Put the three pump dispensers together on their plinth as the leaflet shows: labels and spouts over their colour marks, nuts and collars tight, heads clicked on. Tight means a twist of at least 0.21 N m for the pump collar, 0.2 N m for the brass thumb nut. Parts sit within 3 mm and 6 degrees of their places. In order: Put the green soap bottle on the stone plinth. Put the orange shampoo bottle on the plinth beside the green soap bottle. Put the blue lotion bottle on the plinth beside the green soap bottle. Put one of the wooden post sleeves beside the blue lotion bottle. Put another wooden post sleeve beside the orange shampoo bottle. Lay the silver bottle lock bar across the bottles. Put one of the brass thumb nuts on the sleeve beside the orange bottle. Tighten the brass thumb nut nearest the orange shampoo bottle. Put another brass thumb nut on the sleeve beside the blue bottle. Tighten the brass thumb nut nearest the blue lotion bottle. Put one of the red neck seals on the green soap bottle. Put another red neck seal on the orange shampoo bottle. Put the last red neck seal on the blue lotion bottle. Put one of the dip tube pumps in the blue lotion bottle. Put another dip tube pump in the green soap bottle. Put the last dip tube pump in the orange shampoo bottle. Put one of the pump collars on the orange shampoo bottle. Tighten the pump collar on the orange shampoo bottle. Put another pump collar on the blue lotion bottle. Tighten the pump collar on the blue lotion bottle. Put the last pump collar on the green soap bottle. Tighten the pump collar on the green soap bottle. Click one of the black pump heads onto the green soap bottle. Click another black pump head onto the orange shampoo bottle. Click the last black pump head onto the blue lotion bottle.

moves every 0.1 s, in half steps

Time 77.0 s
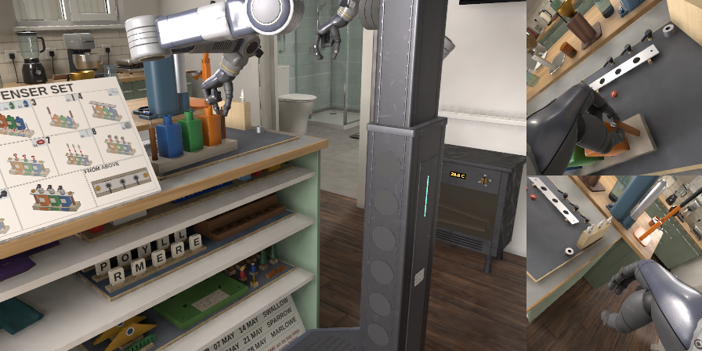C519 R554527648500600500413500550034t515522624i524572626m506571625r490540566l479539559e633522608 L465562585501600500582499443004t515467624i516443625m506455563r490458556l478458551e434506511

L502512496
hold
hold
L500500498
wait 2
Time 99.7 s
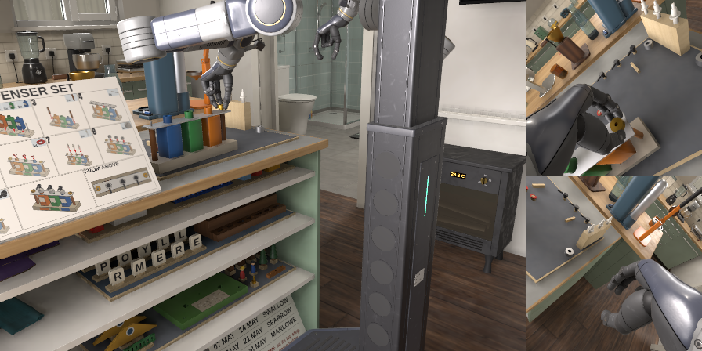C519 R554527648500600500413500550034t515522624i524572626m506571625r490540566l479539559e633522608 L466556585500600503567502426018t516470624i525437626m507437625r490457556l478458551e432507503

L500500496500544500500e491486451
L500500496500586500500t502485495e488472413
L500500496500592498500e491456423
L502502496500584498500t500485496e495454448
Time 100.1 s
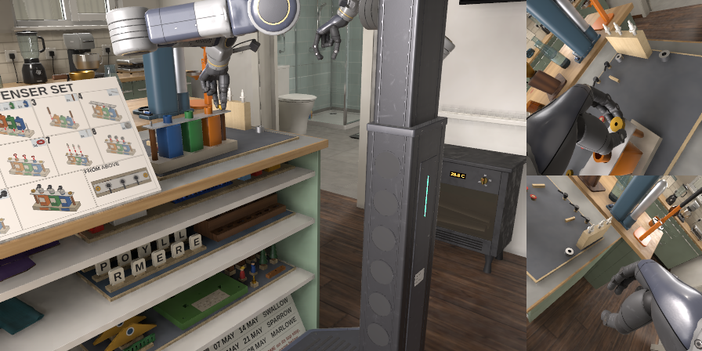C519 R554527648500600500413500550034t515522624i524572626m506571625r490540566l479539559e633522608 L466556584501600502526501403017t517469624i524437625m506437625r490457556l478458551e430501491

L502502496502576498500t500486496i498510497e497440472
Re500500502 L500500498502570498500e499444488
L500500498500564500500
L500500498500564500500
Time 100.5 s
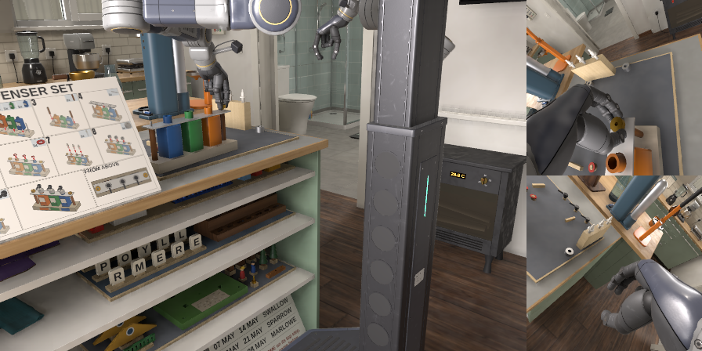C519 R554527648500600500413500550034t515522624i524572626m506571625r490540566l479539559e633522608 L466556585502600501473501404017t517469624i524437625m506437625r490457556l478458551e430492487

L500500498502572498500
L500500498502582498500e504556538
L502500498500590500500
L502500498500598500500t499486496e510526581
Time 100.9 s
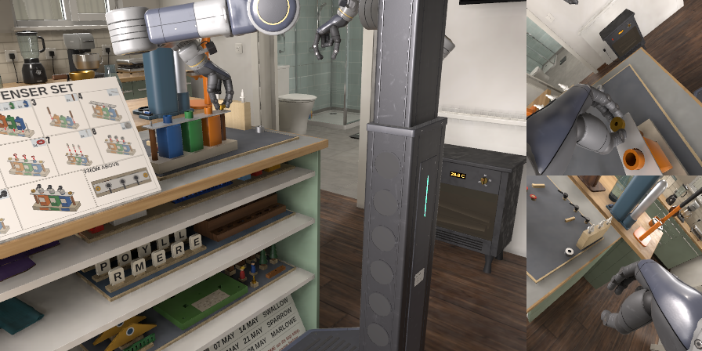C519 R554527648500600500413500550034t515522624i524572626m506571625r490540566l479539559e633522608 L466556585503600500430502429017t517469624i524437625m506437625r490457556l478458551e431503494

L502500498500602500500
L502500498500604500500e522496608
L502500498500606500500
L502500498500606500500e539478609
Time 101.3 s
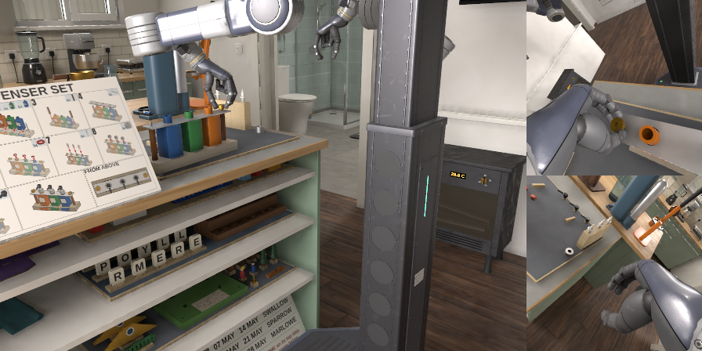C519 R554527648500600500413500550034t515522624i524572626m506571625r490540566l479539559e633522608 L466556585503600498400503507017t517470624i524438625m506437625r490457556l478458551e436504516

L502498498500582502500
L502498498500538502500
L500500498500510502500
Lt498485495i498509497
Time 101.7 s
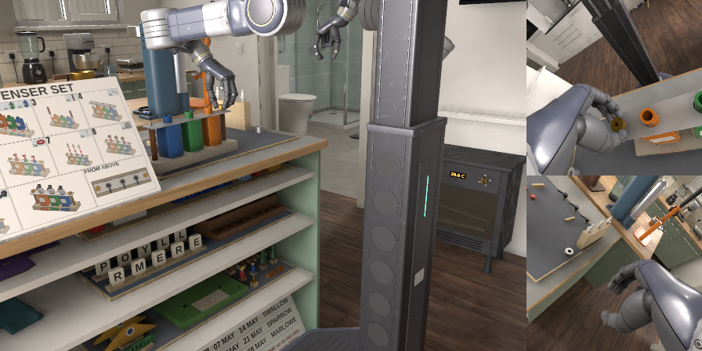C519 R554527648500600500413500550034t515522624i524572626m506571625r490540566l479539559e633522608 L466556585502600497410503543017t517470624i524438625m506438625r490457556l478458551e440501526

hold
Lt499492498i499504499m500503499
Lt501500500i500501500m500501500
Lt501502500i500499500m500499500
Lt500503500i500498500m500497500
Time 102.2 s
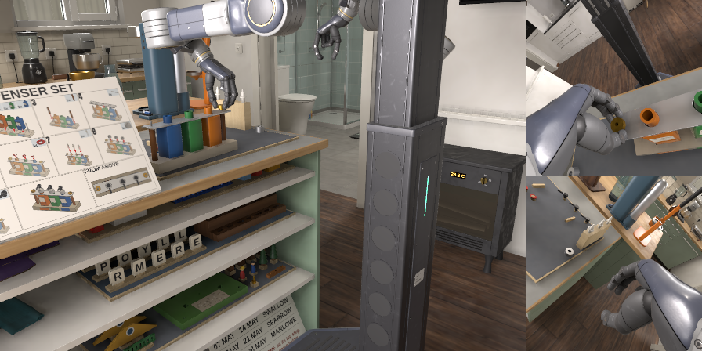C519 R554527648500600500413500550034t515522624i524572626m506571625r490540566l479539559e633522608 L466556585501600497410502543020t518471624i525436626m506437625r490457556l478458551e440501526

L500500496500474500500t500503500i500496500m500496500
L500498496500432502500t499505500i499494500m500494500r500501502l500501501e472512438
L499496494500402504500t498504500r501503503l501502505e463512407
L499496494500392504500t498502500r500501505l500501503e466506395
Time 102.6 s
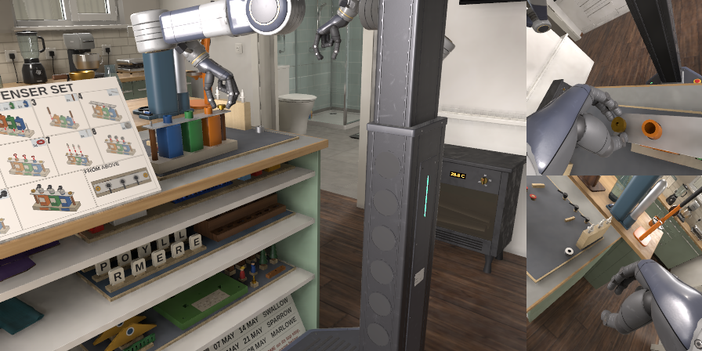C519 R554527648500600500413500550034t515522624i524572626m506571625r490540566l479539559e633522608 L466556585500600497400500501030t517476624i524431626m506431625r490458558l478459553e435503515

L500498496500390502500r500501503l501501506
L502496498502390502500t499500500r500500502l501501504e480484399
L502496498502398502500r500499504
L502496498502410502500r500499504l500500502e492442442
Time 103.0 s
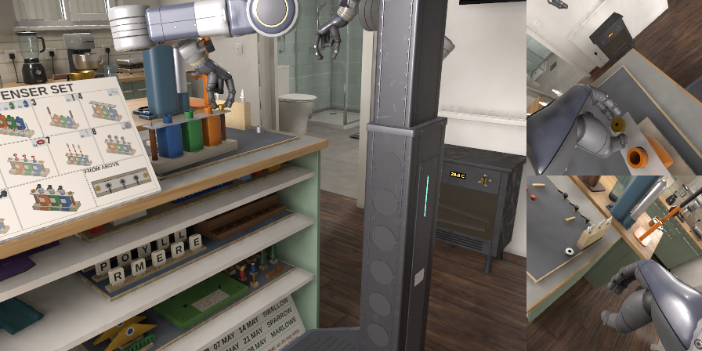C519 R554527648500600500413500550034t515522624i524572626m506571625r490540566l479539559e633522609 L466556585501600497430498429032t515476624i524430626m506430625r490459562l479461558e430500494

L502498498500420502500l500500501
L500500496500428502500r500500502l500500501
L500500498502436502500r500501501e506422503
L502498498502442502500e512416521
